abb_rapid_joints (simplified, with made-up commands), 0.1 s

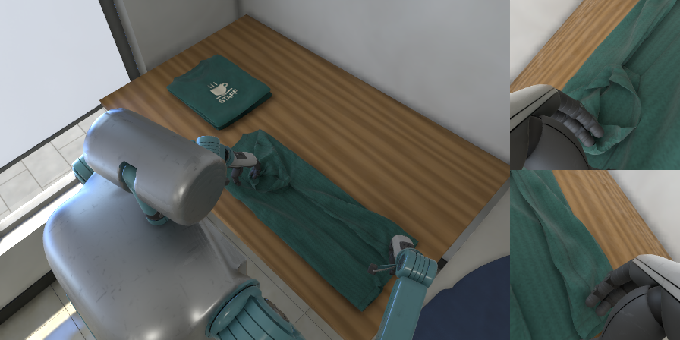R joints 25 39 -17 99 50 -68 -11, 509 -287 841, -2 0 -100, 87 49 -2, 41, tips 15 19 124, 22 74 126, 4 75 126. L joints 19 44 -35 126 22 -76 39, 421 205 839, -3 1 -100, -98 19 3, 40, tips 15 -19 124, 21 -74 125, 4 -74 125. Torso joints 313. Base. Camera -30 -389 1888, 38 46 -80, 72 -69 -6
T_ROB_R: MoveAbsJ [24.7,38.9,-16.5,99.4,49.6,-68.5,-10.7], v10, fine, tool0;
T_ROB_R: g_MoveTo 40.5;
T_ROB_R: Set_thumb [14.7,18.9,124.4];
T_ROB_R: Set_index [21.6,74.3,125.8];
T_ROB_R: Set_middle [4.0,74.6,125.7];
T_ROB_L: MoveAbsJ [18.9,43.5,-35.1,125.8,21.7,-75.9,38.6], v10, fine, tool0;
T_ROB_L: g_MoveTo 39.9;
T_ROB_L: Set_thumb [15.2,-19.4,124.3];
T_ROB_L: Set_index [21.2,-74.5,125.4];
T_ROB_L: Set_middle [3.7,-74.1,125.4];
Set_torso [312.5];
Set_base [0.0,0.0,0.0];

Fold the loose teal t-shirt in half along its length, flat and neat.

T_ROB_R: MoveAbsJ [27.0,36.9,-17.5,100.4,43.6,-72.0,-2.6], v100, fine, tool0;
T_ROB_R: Set_thumb [14.6,19.1,124.3];
T_ROB_R: Set_index [21.6,73.6,126.5];
T_ROB_R: Set_middle [4.0,74.8,125.7];
T_ROB_L: MoveAbsJ [18.3,43.9,-35.1,126.6,22.2,-76.7,38.9], v40, fine, tool0;
T_ROB_L: g_MoveTo 39.7;
T_ROB_L: Set_thumb [15.2,-19.6,124.3];
T_ROB_L: Set_index [20.8,-74.3,125.4];
T_ROB_L: Set_middle [3.7,-74.2,125.4];
Set_base [-0.1,0.0,0.0];
